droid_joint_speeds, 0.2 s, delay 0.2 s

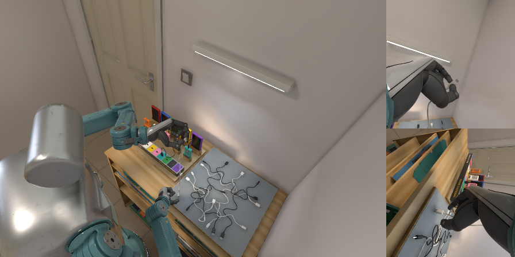R joints 36 45 -69 131 5 -58 -13, 416 -101 875, 69 -18 -70, 17 98 -8, 18, tips 15 23 124, 15 70 125, 6 44 74. L joints 91 6 -65 125 7 -88 126, 433 -129 1323, 45 -85 -27, -84 -30 -46, 1, tips 18 -34 107, 19 -55 108, 6 -46 62. Torso joints 320. Base. Camera 128 -465 1843, 49 50 -71, 78 -62 9

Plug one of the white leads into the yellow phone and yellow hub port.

[-0.16, -0.54, -0.16, -0.34, -0.88, -0.60, 0.17, 0.87, 0.000, -0.011, 0.009, 0.000, 0.024, 0.004, -0.002, 0.000, 0.004, 0.01, 0.00, 0.01, 0.00, 0.01, -0.01, 0.00, 1.00, 0.000, 0.000, 0.000, 0.000, 0.000, 0.000, 0.000, 0.000, 0.000, -0.002, 0.000, 0.000, 0.00]
